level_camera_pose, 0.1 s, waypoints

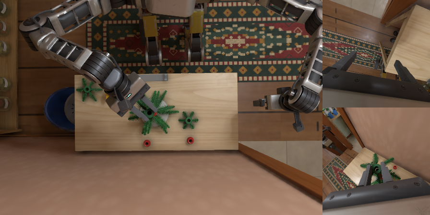R -55 729 -7, 53 67 -52, -70 0 -72, 26. L 379 914 29, 0 100 0, -100 0 -7, 110. Camera 1836, -3 100 1, 100 3 0
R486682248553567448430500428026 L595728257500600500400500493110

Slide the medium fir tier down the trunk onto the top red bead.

R486690248553567448430500428000
